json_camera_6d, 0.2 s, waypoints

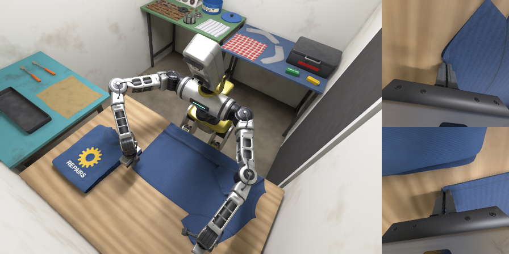R -314 206 1122, -8 60 80, 56 -64 53, 4. L 43 533 917, -9 60 80, 55 -64 54, 2. Base. Camera 1841, 8 -59 -80
{"right": {"position": [-0.314, 0.206, 1.122], "rotation": [-0.828, -0.486, 0.281, 0.555, -0.637, 0.535], "gripper": 0.004}, "left": {"position": [0.043, 0.533, 0.917], "rotation": [-0.828, -0.489, 0.274, 0.554, -0.635, 0.538], "gripper": 0.002}, "base": [0.000, 0.000, 0.000]}

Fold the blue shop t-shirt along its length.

{"right": {"position": [-0.313, 0.204, 1.121], "rotation": [-0.827, -0.488, 0.278, 0.555, -0.634, 0.539], "gripper": 0.006}, "left": {"position": [0.046, 0.530, 0.918], "rotation": [-0.828, -0.488, 0.275, 0.554, -0.638, 0.536], "gripper": 0.005}, "base": [0.000, 0.000, 0.000]}
